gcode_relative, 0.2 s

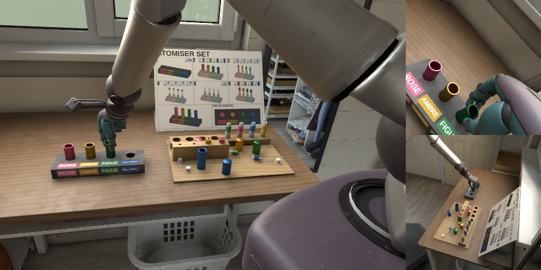R 671 217 70, 4 0 -100, 100 5 4, 17, tips 15 31 124, 23 63 125, 6 62 125, -10 42 56, -22 42 51. Camera -31 339 479, 76 -45 -47, -48 -87 7

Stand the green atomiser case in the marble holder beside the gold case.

G91 G1 X-0.2 Y0.0 Z-4.1 A0.0 B0.0 C0.0 S2.1
